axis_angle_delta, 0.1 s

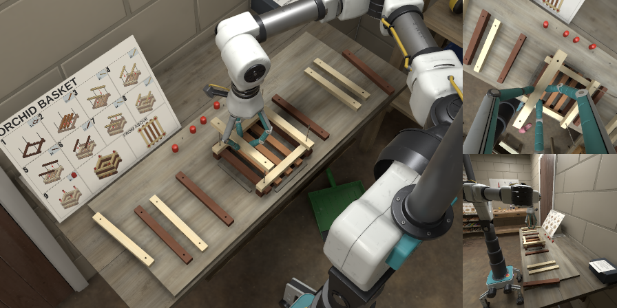R 419 -83 162, 1 2 -100, 1 -100 -2, 26, tips 0 -19 199, 17 8 199, -18 8 199. Base. Camera -75 430 1264, 38 -36 -85, -70 -71 -1

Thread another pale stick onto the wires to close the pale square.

position: 0.0 0.0 -0.4; gripper: 1.1; thumb: 0.0 1.4 -0.4; index: -0.4 -1.0 -0.3; middle: 0.4 -1.0 -0.3
base: 0.0 0.0 0.0
